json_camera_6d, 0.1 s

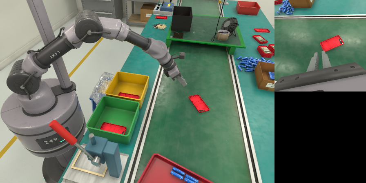R 252 -49 973, 61 54 58, 9 68 -73, 14. Camera 736, -1 -73 -68
{"arm": {"position": [0.252, -0.049, 0.973], "rotation": [0.790, -0.493, -0.364, 0.087, 0.678, -0.729], "gripper": 0.014}}

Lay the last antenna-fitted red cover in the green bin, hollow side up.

{"arm": {"position": [0.305, -0.043, 0.983], "rotation": [0.698, -0.589, -0.407, 0.148, 0.674, -0.723], "gripper": 0.014}}
